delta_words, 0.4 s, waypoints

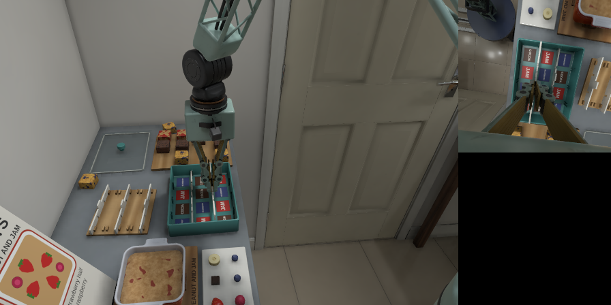R -47 605 678, 0 100 -5, -99 0 -11, 3. Camera 677, 0 59 81, 100 0 0

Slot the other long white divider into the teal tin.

R down 23 near 2 tipaway 3 close 3
